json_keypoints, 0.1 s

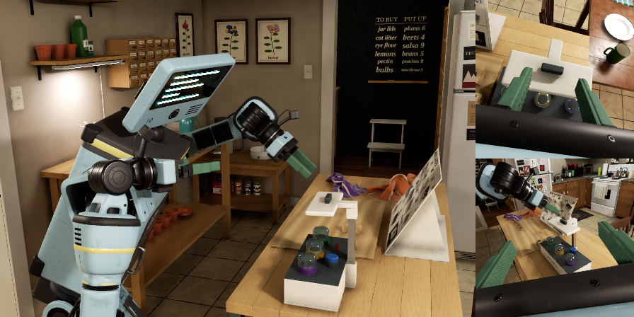R 294 -316 416, 72 69 -7, 69 -71 15, 110. L 552 -45 330, 73 -20 -65, -26 -97 1, 58. Base. Camera 475 -1387 703, -8 97 -24, 100 8 -2
{"right": {"points": [207.3, -398.8, 424.1, 248.5, -269.9, 406.4, 338.6, -361.6, 426.0]}, "left": {"points": [464.0, -20.9, 408.5, 541.6, -82.6, 330.3, 561.6, -6.8, 329.6]}, "base": [0.0, 0.0, 0.000]}

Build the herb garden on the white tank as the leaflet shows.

{"right": {"points": [207.7, -398.7, 423.7, 249.0, -269.8, 405.9, 339.0, -361.5, 425.5]}, "left": {"points": [435.8, -13.7, 417.8, 513.2, -75.1, 339.3, 533.1, 0.7, 338.7]}, "base": [0.1, 0.1, 0.000]}
